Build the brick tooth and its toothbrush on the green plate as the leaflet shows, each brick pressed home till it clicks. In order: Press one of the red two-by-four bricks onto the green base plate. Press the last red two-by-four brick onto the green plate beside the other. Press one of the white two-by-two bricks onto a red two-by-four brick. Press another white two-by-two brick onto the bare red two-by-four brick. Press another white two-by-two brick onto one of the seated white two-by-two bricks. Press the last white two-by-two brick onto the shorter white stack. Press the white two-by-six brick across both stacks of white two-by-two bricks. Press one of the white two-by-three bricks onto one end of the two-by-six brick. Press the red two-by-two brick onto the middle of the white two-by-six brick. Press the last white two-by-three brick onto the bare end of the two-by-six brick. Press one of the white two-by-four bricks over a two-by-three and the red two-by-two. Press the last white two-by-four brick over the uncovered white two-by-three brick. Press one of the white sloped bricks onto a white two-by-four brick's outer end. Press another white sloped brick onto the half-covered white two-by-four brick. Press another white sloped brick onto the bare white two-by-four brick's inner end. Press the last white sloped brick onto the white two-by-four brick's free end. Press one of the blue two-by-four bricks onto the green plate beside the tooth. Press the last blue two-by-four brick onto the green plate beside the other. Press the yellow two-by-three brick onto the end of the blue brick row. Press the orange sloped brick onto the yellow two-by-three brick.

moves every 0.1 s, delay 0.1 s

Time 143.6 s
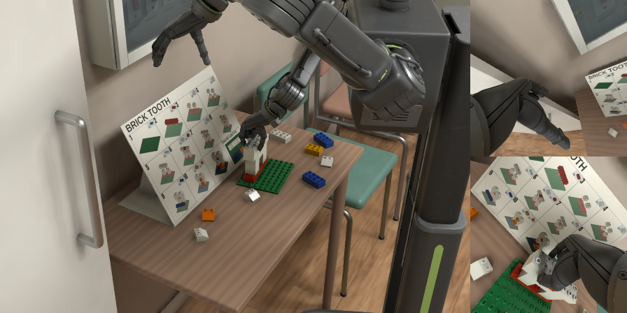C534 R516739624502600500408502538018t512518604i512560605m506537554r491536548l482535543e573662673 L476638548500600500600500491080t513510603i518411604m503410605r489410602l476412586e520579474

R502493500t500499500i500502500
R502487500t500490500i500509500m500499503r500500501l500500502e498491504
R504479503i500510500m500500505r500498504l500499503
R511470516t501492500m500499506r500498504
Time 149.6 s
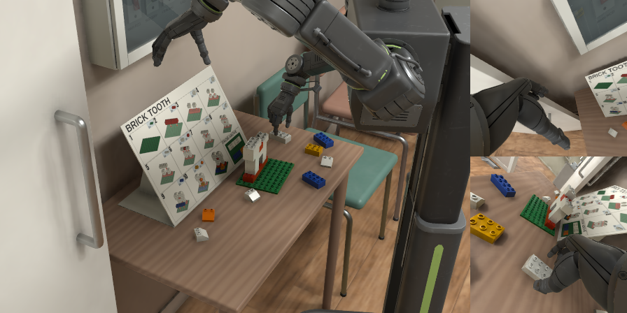C534 R541757679500600501436500423032t513508605i513570605m505537562r492534556l482533550e605675662 L476638548500600500600500491080t513510603i518411604m503410605r489410602l476412586e521579474

hold
R500505500t500504500i499495501
R499510501t500509500
R499514501i500495500
R499514500t500504500i500495500
R500510499500500500500i500498500
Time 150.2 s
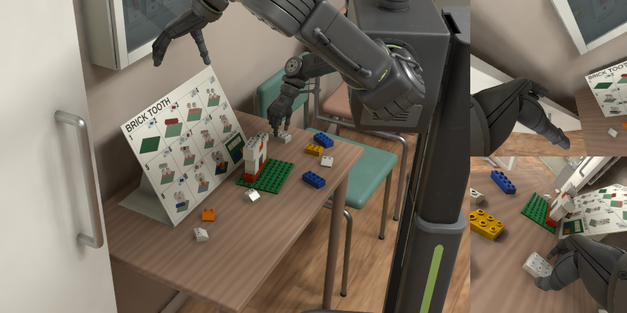C534 R541761680500600501436500423022t513516605i513565605m505537562r492534556l482533550e602678661 L476638548500600500600500491080t513510603i518411604m503410605r489410602l476412586e521579474

Rt501508498i501489498m500500499r500500499
Rt500502500i500498500m501500500r500501500
Rt501508498i501491498m500500499r500500499
Rt500499500i500501500m500500501r500500501
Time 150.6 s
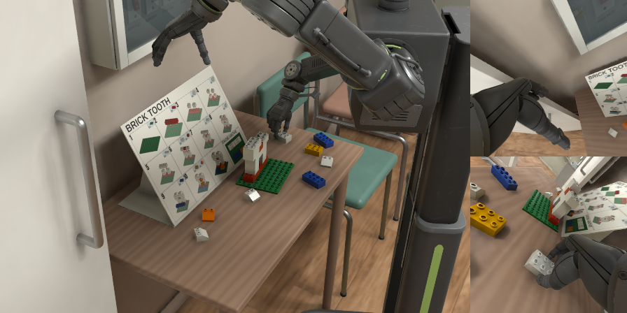C534 R540763680500600500436500423017t513519604i513560605m505536562r492534555l482533550e601678661 L476638548500600500600500491080t513510603i518411604m503410605r489410602l476412586e521579474

hold
Rt499499500
hold
Rt500501500
Rt500506499i500495499m500500499r500500499
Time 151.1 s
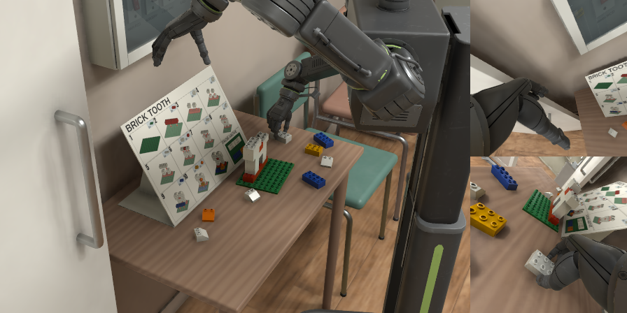C534 R540763680500600500436500423019t513517604i513561605m505536563r492534556l482533550e601678661 L476638548500600500600500491080t513510603i518411604m503410605r489410602l476412586e521579474

R500495499500501500500t501510498i501491498m500500497r500500497l501500498
R499487497500502500500t501508499i501492499
R494475491500509500500i501494499m500500497
R487464481500519500500t500506499m500500497r500500498l500500498
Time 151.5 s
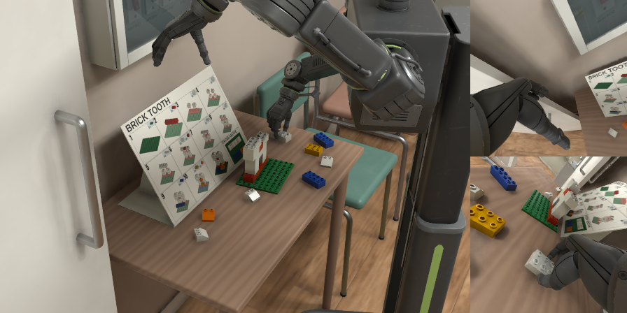C534 R540759679500600501434501425016t513519604i513560605m505537560r492534553l483533548e603677661 L476638548500600500600500491080t513510603i518411604m503410605r489410602l476412586e521579474

R481457472500528500500t500505499i500495499r500500498e535475504
R478455467500532501500m500500497r500500498l500500498
R477456466499533501500i500496499r500500498l500501498
R478459467499531502500t500505499r500501498
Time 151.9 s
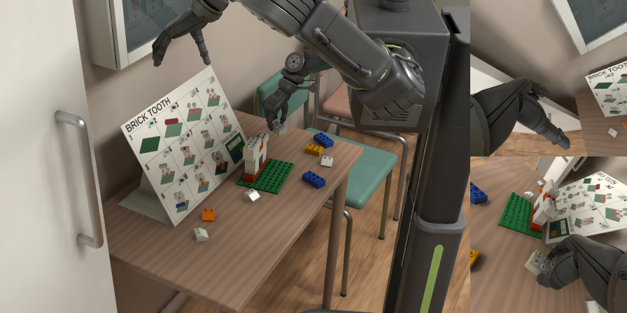C534 R534748672501600502416502446016t513519604i513560605m505537557r492533551l482533546e614668663 L476638548500600500600500491080t513510603i518411604m503410605r489410602l476412586e521579474

R479461467499530502500
R480461467499529502500t500504500
R481464464499532501500e514524474
R482467459499537501500e511546455
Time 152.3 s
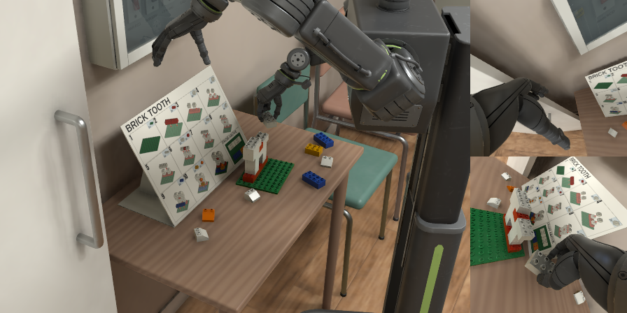C534 R527735661501600501403501476016t512519604i513560605m505537556r492534550l482534545e619667660 L476638548500600500600500491080t513510603i518411604m503410605r489410602l476412586e521579474

R486476455500541501500t500505499
R490488452501543501500
R494500458501537501500
R496511468500527501500
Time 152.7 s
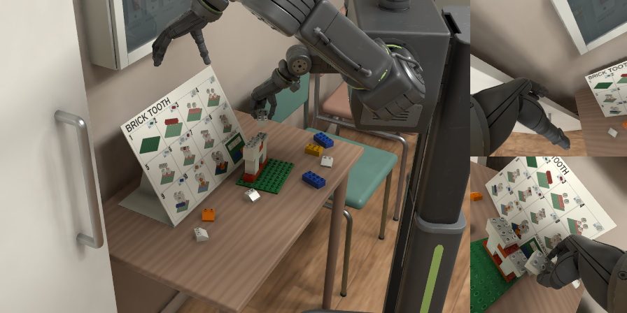C534 R523729647501600500402501520016t512519605i513560605m505537556r492534550l482534545e620686639 L476638548500600500600500491080t513510603i518411604m503410605r489410602l476412586e521579474

R498516481500516501500
R500517491
R501513497
hold
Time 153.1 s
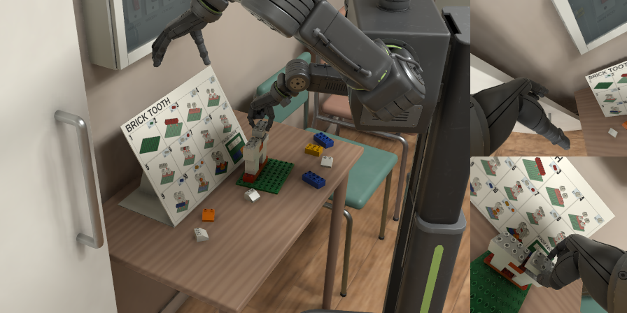C534 R522734640500600500408500538016t512519604i513560605m505537556r492534550l482534545e619692629 L476638548500600500600500491080t513510603i518411604m503410605r489410602l476412586e520579474

hold
hold
hold
hold
hold
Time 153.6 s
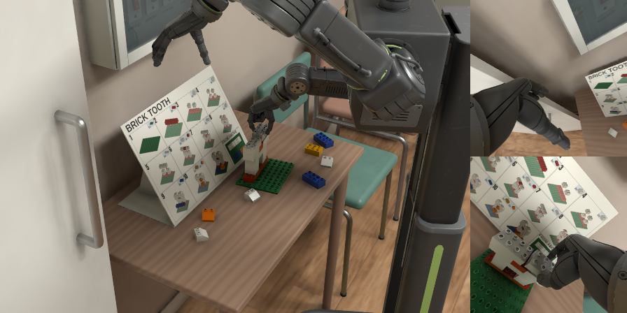C534 R522735640500600500407500538016t512519604i513560605m505537556r492534550l482534545e619692629 L476638548500600500600500491080t513510603i518411604m503410605r489410602l476412586e521579474

hold
R500500497500501499500
R499500496
R499501496500501498500
hold
R500502499
